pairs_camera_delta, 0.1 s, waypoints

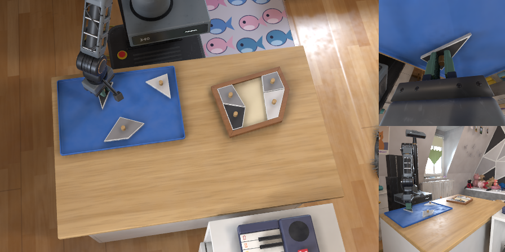R -294 -124 1543, 0 36 93, -56 77 -30, 13. Camera 1420, 1 -37 -93

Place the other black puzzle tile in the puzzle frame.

position x=+0 y=-3 z=-5 rotation rx=-0.3 ry=-0.3 rz=-0.6 grip=-13
